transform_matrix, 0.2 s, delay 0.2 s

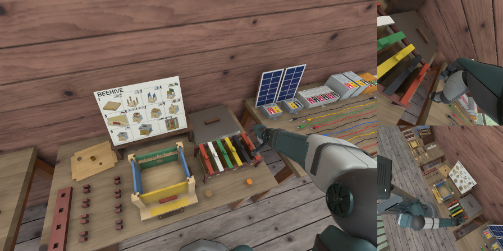R 428 517 212, 35 -6 -93, 17 99 0, 24, tips 15 19 124, 15 74 125, 6 43 74. Base. Head 70 53. Camera -34 243 873, 21 57 -79, 94 -35 0
matrix: -0.920 0.170 0.352 0.428 0.161 0.985 -0.056 0.517 -0.356 0.005 -0.934 0.212; gripper: 0.024; thumb: 0.015 0.019 0.124; index: 0.015 0.074 0.125; middle: 0.006 0.043 0.074
base: 0.000 0.000 0.000
head: 1.217 0.919

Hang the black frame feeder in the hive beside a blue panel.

matrix: -0.927 0.070 0.367 0.383 0.066 0.998 -0.021 0.547 -0.368 0.005 -0.930 0.158; gripper: 0.025; index: 0.016 0.074 0.125
